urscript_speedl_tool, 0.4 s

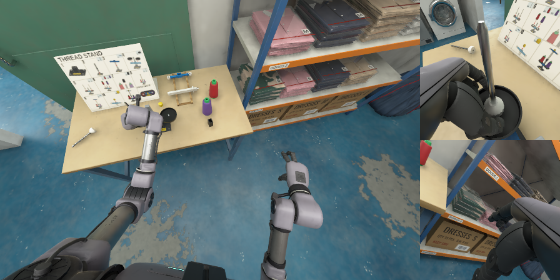R 326 620 139, 13 90 41, 19 -43 88, 96, tips 15 -12 123, 26 105 124, 5 106 125, -11 40 66, -27 38 59. L -370 626 391, 6 88 47, 99 -11 6, 24, tips 15 -19 124, 23 -73 126, 5 -44 74, -11 -40 66, -27 -37 59. Base. Head 9 67. Camera 739, 0 92 40, 100 0 0

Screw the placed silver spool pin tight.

speedl(in_tool([0.000, 0.000, 0.000, 0.00, 0.00, 0.00]), a=5) # right
rq_move(0) # right
set_thumb([0.000, 0.000, 0.000]) # right
set_index([0.000, 0.000, 0.000]) # right
set_middle([0.000, 0.000, 0.000]) # right
set_ring([0.000, 0.000, 0.000]) # right
set_little([0.000, 0.000, 0.000]) # right
speedl(in_tool([-0.003, 0.007, 0.004, 0.47, 0.08, -0.92]), a=5) # left
rq_move(213) # left
set_thumb([-0.001, -0.012, 0.000]) # left
set_index([-0.002, 0.017, 0.000]) # left
set_middle([0.000, 0.000, 0.000]) # left
set_ring([0.000, 0.000, 0.000]) # left
set_little([0.000, 0.000, 0.000]) # left
set_base([0.000, 0.000, 0.000])
set_head([0.00, 0.00])
